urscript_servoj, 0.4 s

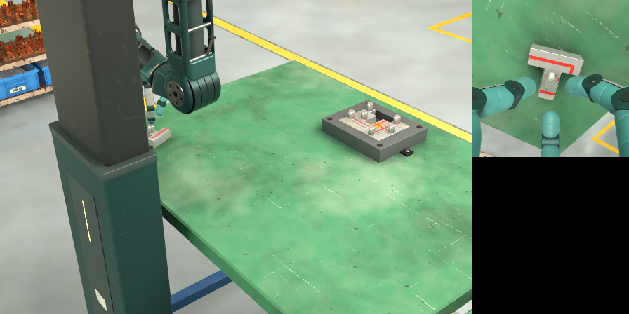R joints -97 -8 117 -42 -106 -100, 120 247 74, 0 0 -100, -100 -8 0, 34, tips 0 -25 153, 22 13 153, -22 13 152. Torso joints 812. Base. Camera -535 -999 806, 50 69 -53, 80 -60 -2
servoj([-1.6970, -0.1477, 2.0465, -0.7315, -1.8511, -1.7493])
rq_move(196)
set_thumb([0.000, -0.025, 0.153])
set_index([0.022, 0.013, 0.153])
set_middle([-0.022, 0.013, 0.152])
set_torso([0.812])
set_base([0.000, 0.000, 0.0000])

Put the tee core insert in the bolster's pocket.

servoj([-1.7023, -0.1596, 1.9350, -0.7120, -1.7619, -1.6617])
rq_move(224)
set_thumb([0.000, -0.017, 0.153])
set_index([0.014, 0.008, 0.153])
set_middle([-0.015, 0.009, 0.152])
set_base([0.000, 0.000, -0.0004])
